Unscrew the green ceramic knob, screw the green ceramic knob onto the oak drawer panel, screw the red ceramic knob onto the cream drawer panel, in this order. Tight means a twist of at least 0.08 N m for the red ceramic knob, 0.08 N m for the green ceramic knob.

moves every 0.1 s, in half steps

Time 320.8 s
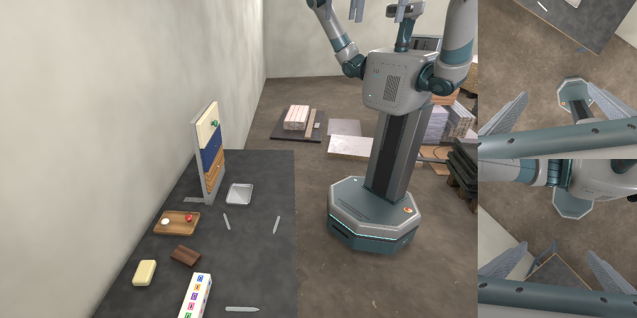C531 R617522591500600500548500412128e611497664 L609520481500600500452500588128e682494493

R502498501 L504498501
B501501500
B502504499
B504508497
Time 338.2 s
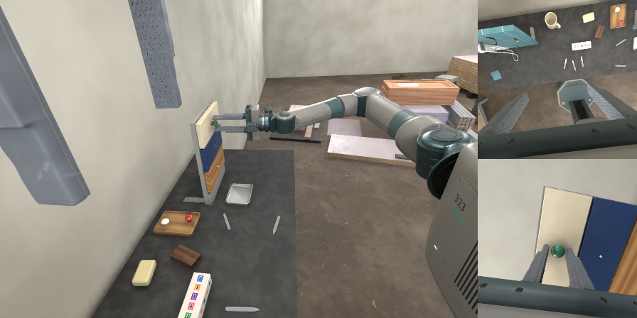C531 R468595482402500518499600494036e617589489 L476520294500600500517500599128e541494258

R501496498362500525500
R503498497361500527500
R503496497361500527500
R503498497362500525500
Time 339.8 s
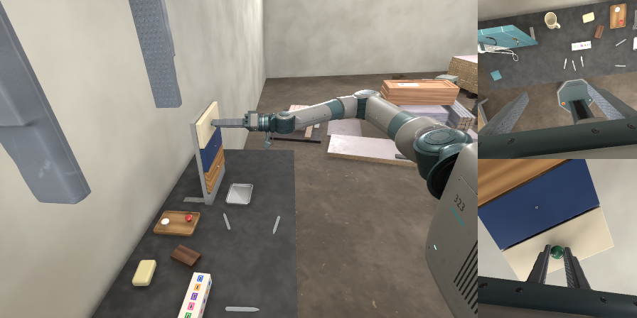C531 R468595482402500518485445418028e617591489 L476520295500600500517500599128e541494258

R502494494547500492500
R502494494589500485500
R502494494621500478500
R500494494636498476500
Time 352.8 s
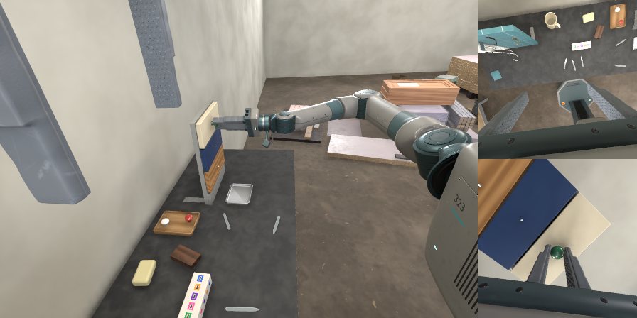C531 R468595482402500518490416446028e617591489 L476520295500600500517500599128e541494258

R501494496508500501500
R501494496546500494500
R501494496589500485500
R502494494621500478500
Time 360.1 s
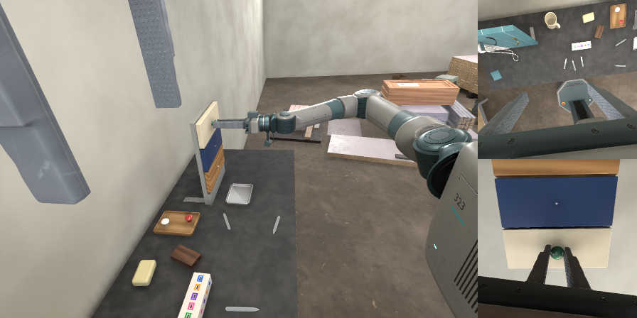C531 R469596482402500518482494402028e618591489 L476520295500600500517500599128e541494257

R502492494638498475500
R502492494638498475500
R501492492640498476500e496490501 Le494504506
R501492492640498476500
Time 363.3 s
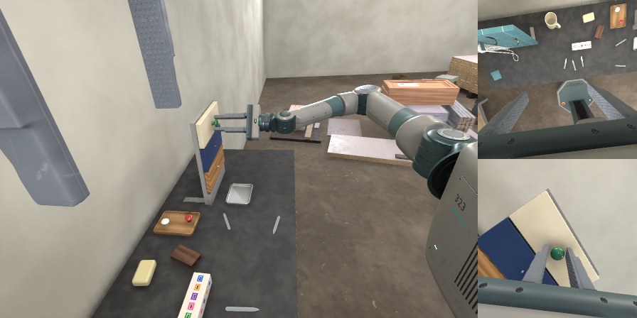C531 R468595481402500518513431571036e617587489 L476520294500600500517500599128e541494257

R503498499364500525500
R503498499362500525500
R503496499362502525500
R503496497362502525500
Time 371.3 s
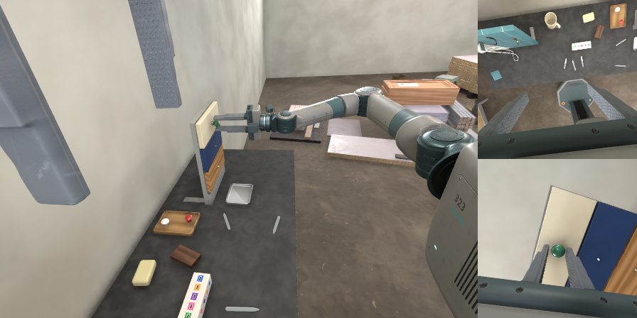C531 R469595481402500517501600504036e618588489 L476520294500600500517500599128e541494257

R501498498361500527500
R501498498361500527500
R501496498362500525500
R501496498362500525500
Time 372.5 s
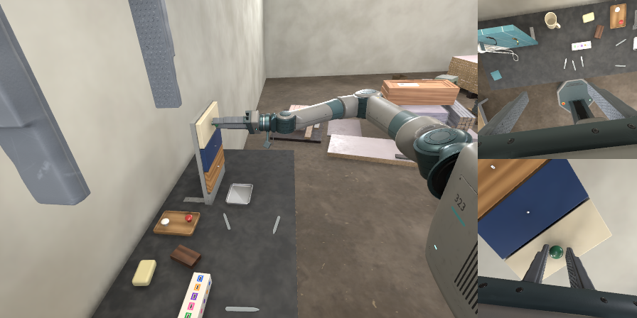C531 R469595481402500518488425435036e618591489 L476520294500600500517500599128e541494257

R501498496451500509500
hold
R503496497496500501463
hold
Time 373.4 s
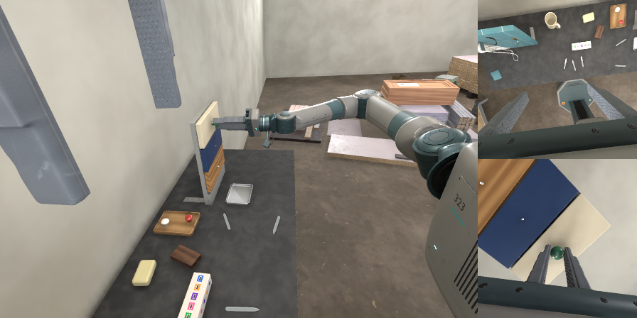C531 R469595482402500518489421440028e618591489 L476520294500600500517500599128e541494257

R503494497621500478500
R504492495634500476500
R504492495638498475500
R504492495640498476500
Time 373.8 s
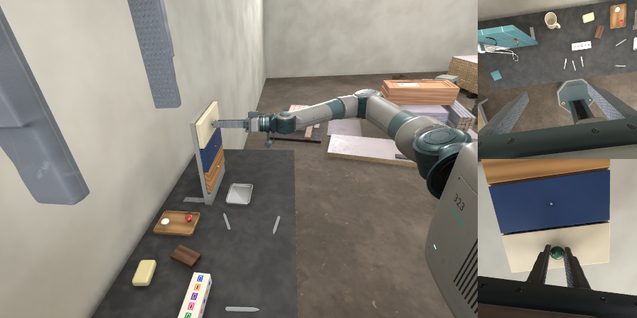C531 R469596482402500518482484403028e618590489 L476520295500600500517500599128e541494257

R504492493640498476500
R504492493640498476500e497490501 Le494506506
R505492491638498475500
R505492491643498474500
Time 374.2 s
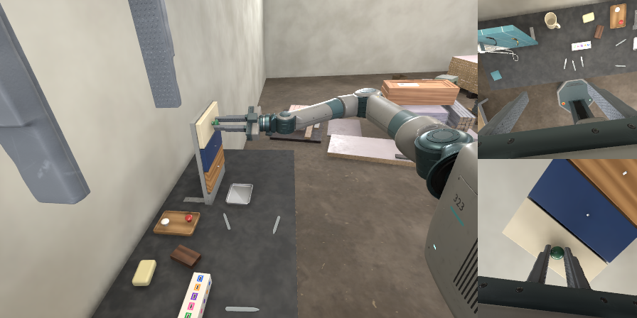C531 R469596482402500519485560422028e618589489 L476520295500600500517500599128e541494257

R505492491643498474500
R506492489641498474500
R506494489639496473500
R506494489639496473500
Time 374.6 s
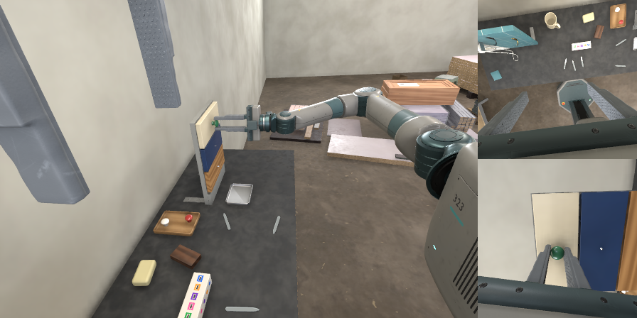C531 R469595482402500519499600493028e618589489 L476520295500600500517500599128e541494257

R506496489639498473500
R506496489639498473500
R506496489639498473500
R506498489639498473500
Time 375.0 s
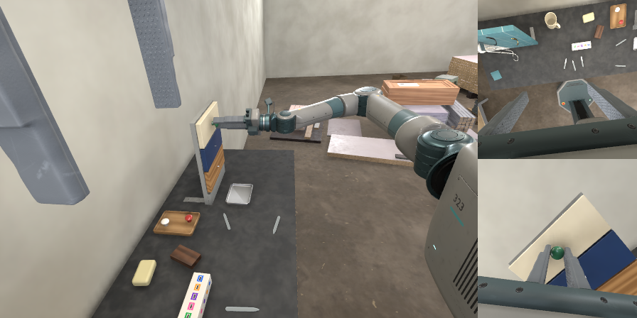C531 R469595482402500518513572568028e618588489 L476520294500600500517500599128e541494257

R506498489639498473500
R507498490639498473500
R507498490639498473500
R507498492639498473500
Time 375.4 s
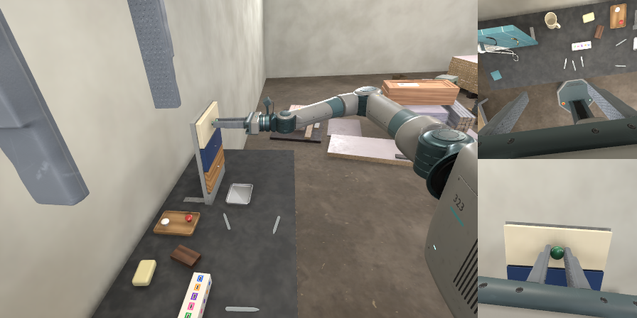C531 R469595482402500519519497598028e618588489 L476520294500600500517500599128e541494257

R507498492639498473500e500490500 Le494506506
R509498492639498473500
R509498492641498474500
R509498492636498475500
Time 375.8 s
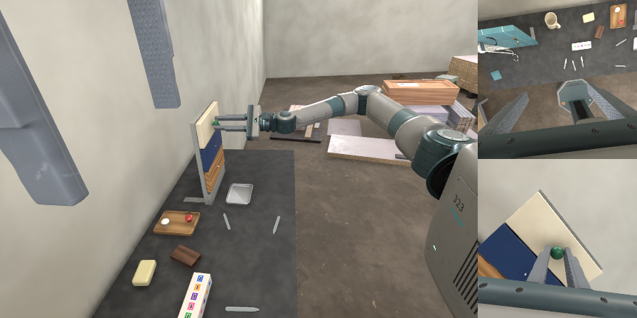C531 R469595482402500519512425565028e618587489 L476520294500600500517500599128e541494257

R508498494596498483500
hold
R508496494518500495500
hold
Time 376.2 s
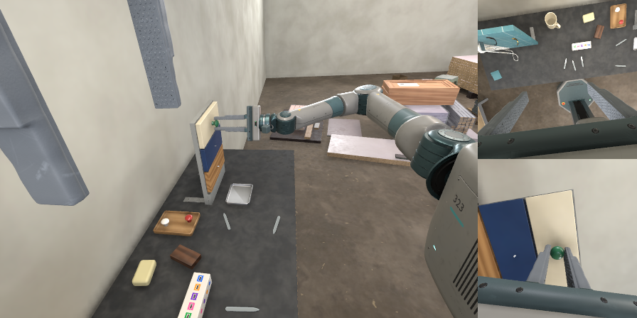C531 R469595482402500518505404529028e618587489 L476520294500600500517500599128e541494257

hold
hold
R510496495
R510496495475500505514
R510496495431500513508
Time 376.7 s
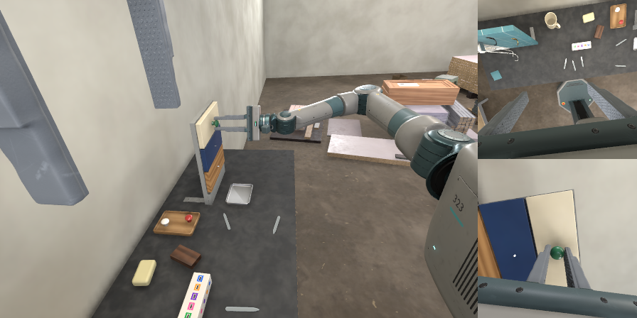C531 R469595481402500518506405530040e618587489 L476520294500600500517500599128e541494257

R508498496391500520500
R501500498371498524500
R496500499364500525500
R499500497362500525500
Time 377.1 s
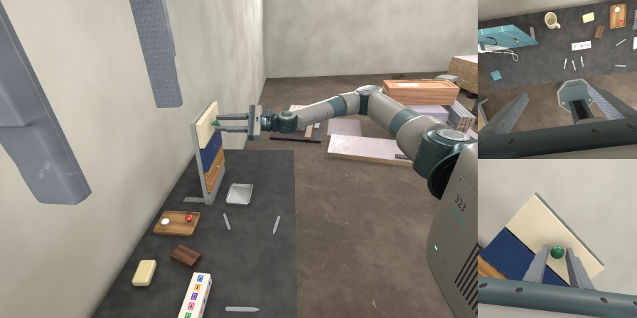C531 R470595481402500518515447584036e619587489 L476520294500600500517500599128e541494257

R501498498362500525500
R503496497361500527500
R503496499361500527500
R501496498361500527500
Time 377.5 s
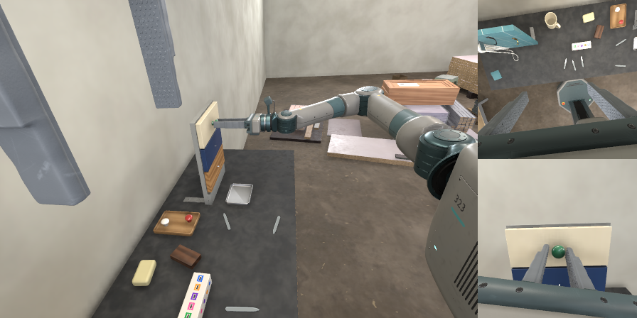C531 R470595481402500517517528595036e619588489 L476520294500600500517500599128e541494257

R501498498362500525500e493500502
R501496498362500525500
R501496496362500525500
R501496496362502525500
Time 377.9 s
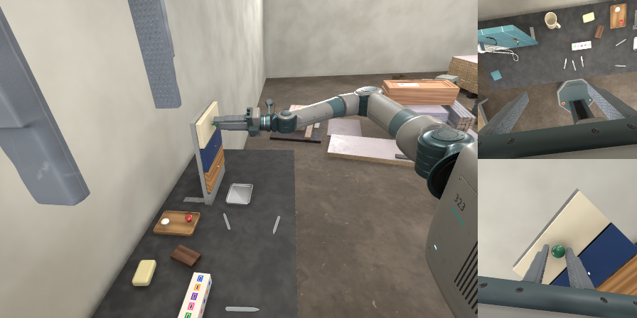C531 R469595481401500517508590544036e619588489 L476520294500600500517500599128e541494257

R501498498362502525500
R501498498362500525500
R501498498361500527500
R501496498361500527500
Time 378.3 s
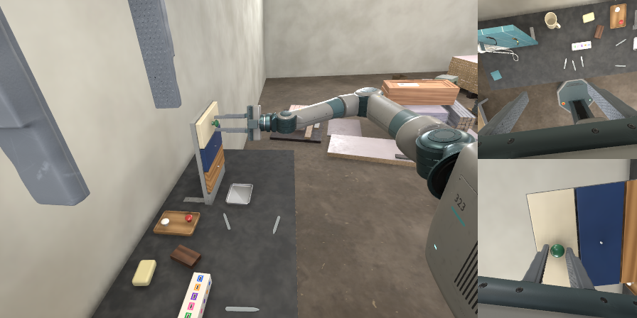C531 R469595481401500517494593464036e618589489 L476520294500600500517500599128e541494257

R501496498361500527500e494500500 Le494504504
R501496498362500525500
R501496498362500525500
R501496498362500525500
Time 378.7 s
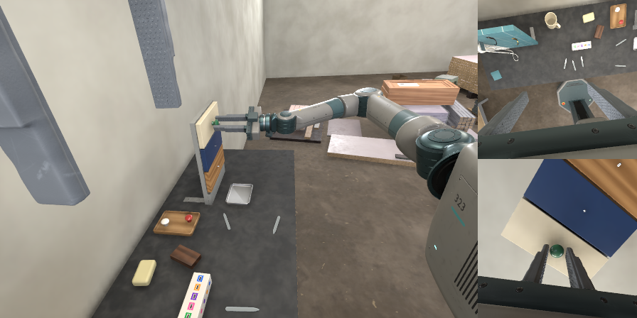C531 R469595481402500517484536408036e618589489 L476520294500600500517500599128e541494257

R501498496362500525500
R503498497362500525500
R503498497362500525500
R501496498361500527500
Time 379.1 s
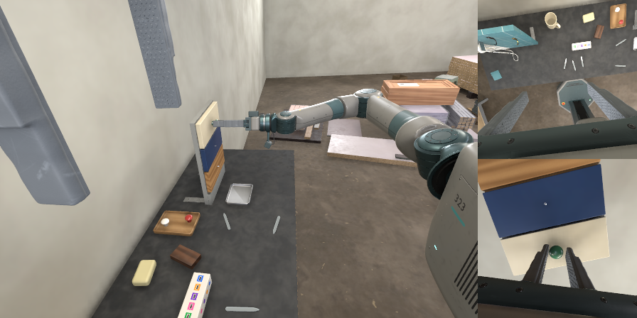C531 R469595481402500518484455412036e618590489 L476520294500600500517500599128e541494257

R501496498386500522500
R501498498431500513500
R503498499469500505500
hold
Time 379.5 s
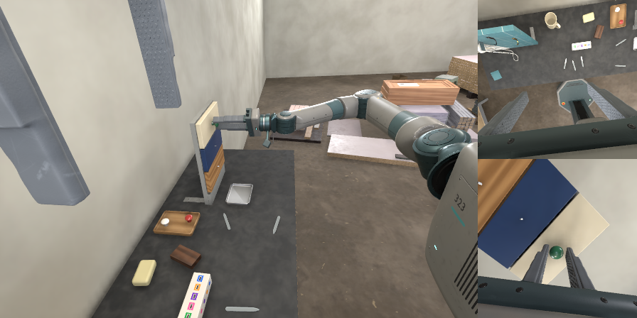C531 R469595481402500518490417445036e618591489 L476520294500600500517500599128e541494257

R503496497497500501463
R501496496
hold
R501494496502500501500
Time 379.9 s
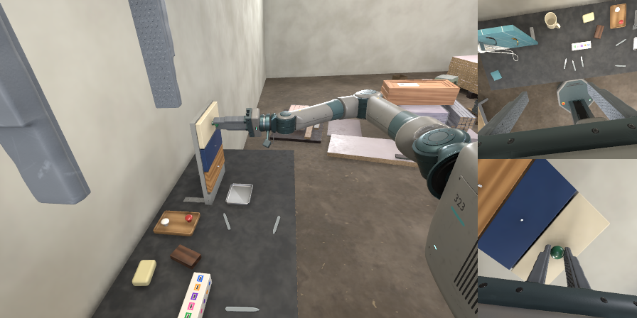C531 R469595482402500518490416447028e618591489 L476520295500600500517500599128e541494257

R501494496527500496500
R502494494569500489500
R502494494607500480500
R502494494629500476500e496492501 Le494504504
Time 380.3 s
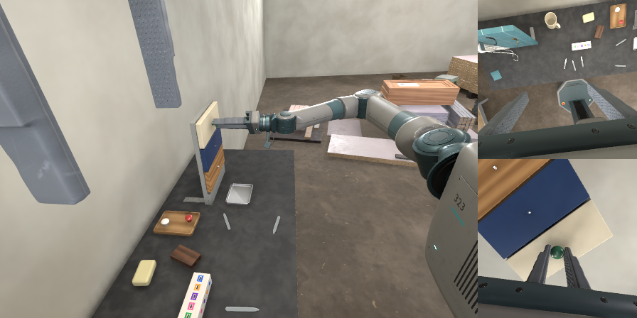C531 R469595482402500518486437423028e618591489 L476520295500600500517500599128e541494257

R502494494638498475500
R502494494640498476500
R502494492640498476500
R502494492640498476500
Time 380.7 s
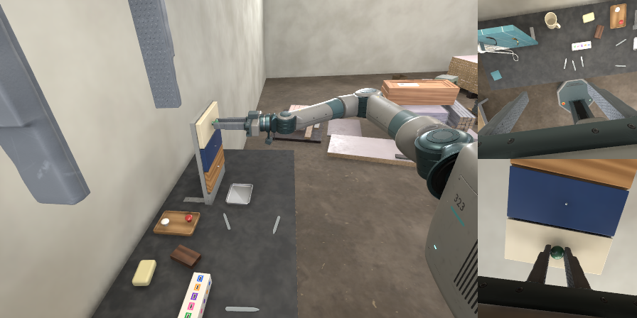C531 R469595482402500518482504402028e618590489 L476520294500600500517500599128e541494257

R502494492640498476500
R502494492641498474500
R503494490641498474500
R503494490639498473500
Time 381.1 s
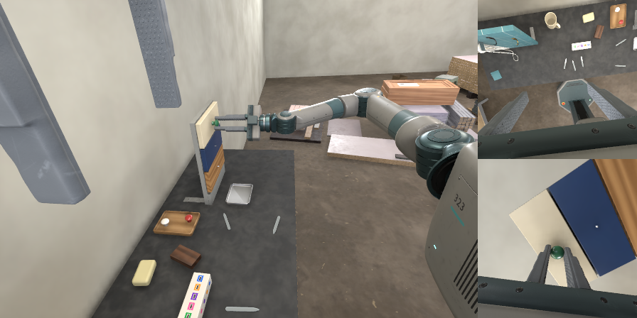C531 R469595482402500518490583445028e618589489 L476520295500600500517500599128e541494257

R503494490639498473500
R503494490639498473500
R505494491641498474500
R505496491641498474500
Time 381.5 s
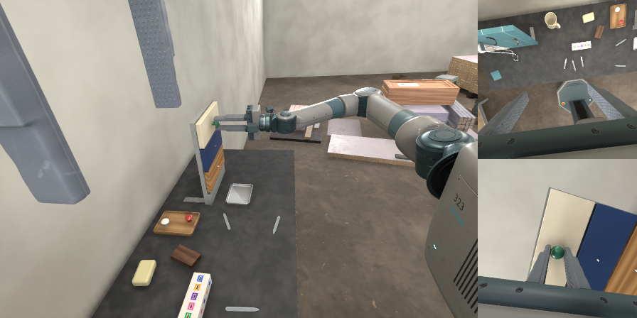C531 R469595482402500518504597523028e618589489 L476520295500600500517500599128e541494257

R505496491639498473500
R505496491639498473500
R505496491639498473500e498490499 Le494506506
R505496491639498473500 Le498502514
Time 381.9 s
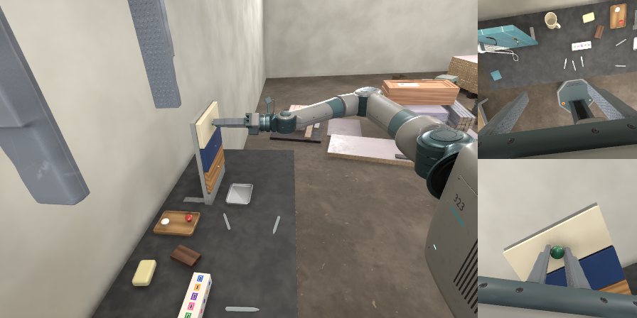C531 R469595482402500518516549586028e618588489 L476520294500600500517500599128e541494257

R505496491643498473500
R507496492646498471500
R507496492641498474500
R507496492641498474500
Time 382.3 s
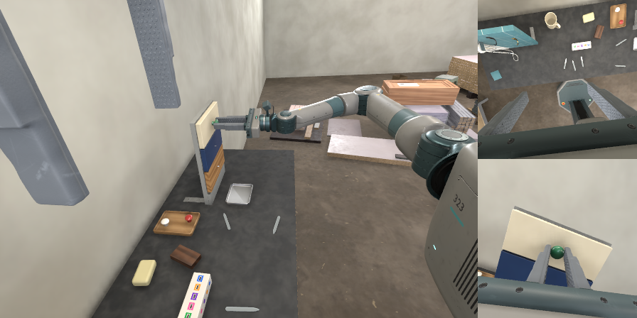C531 R469595482402500519517467593028e618587489 L476520294500600500517500599128e541494258

R507496492641498474500
R509496492641498474500
R509496492616498479500
R509496492571498487500
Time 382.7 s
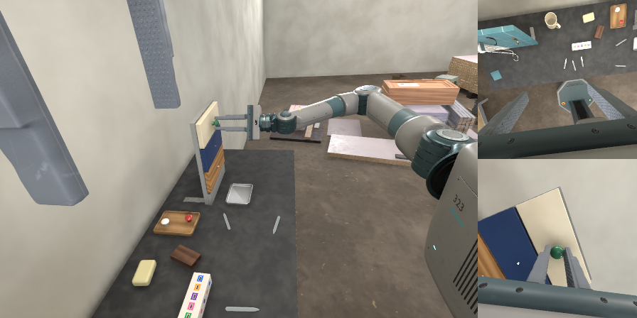C531 R469595482402500519508409541028e618587489 L476520294500600500517500599128e541494258

hold
hold
hold
hold
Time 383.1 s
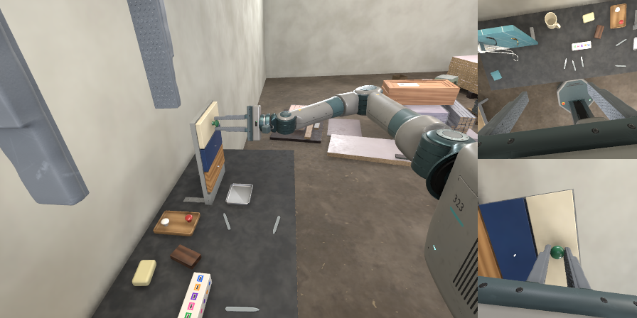C531 R469595482402500518505404529028e618587489 L476520294500600500517500599128e541494258

R508496494455500509514
R508496494410500517508
R506496496375500523500
R501498498366498524500
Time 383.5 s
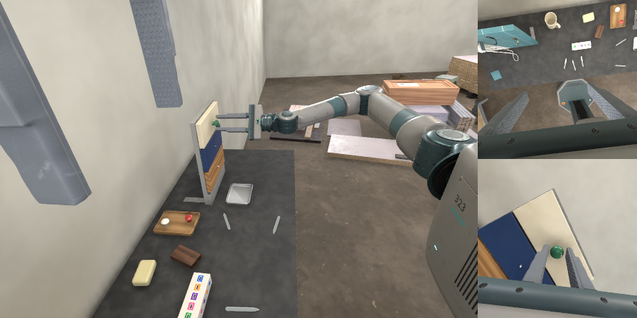C531 R470595481402500519512424564036e619587489 L477519294500600500517500599128e541494258

R498500499364500525500
R498498499362500525500
R501496498361500527500e495500503
R501496496361500527500
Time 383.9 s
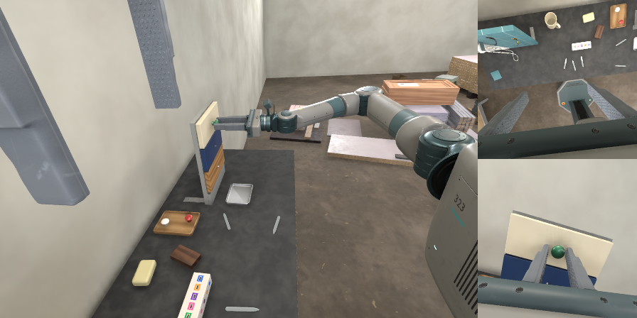C531 R470595481402501518518496598036e619588489 L476520294500600500517500599128e541494258

R501496496361500527500
R501498496362500525500
R501498498362500525500
R501496498362500525500
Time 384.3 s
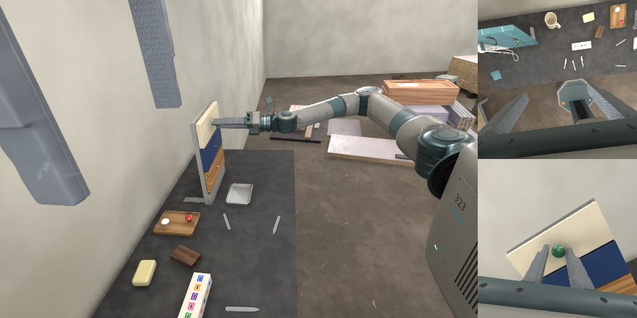C531 R470595481401500517512572569036e619588489 L476520294500600500517500599128e541494257

R501496498362500525500
R501496498361502527500
R501496498361502527500e494500500 Le494504504
R501496496361500527500
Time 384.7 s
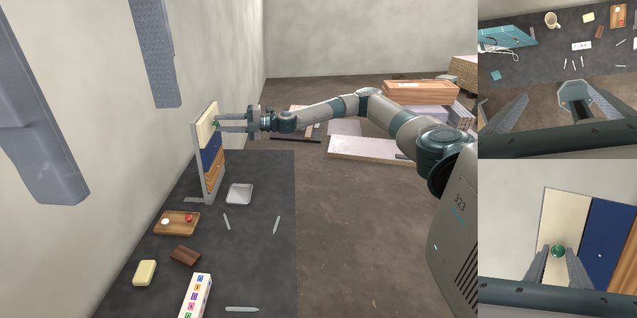C531 R469595481402500518499600494036e618589489 L476520294500600500517500599128e541494257

R501496498362500525500
R503498499362500525500
R503498499362500525500
R501498498361500527500
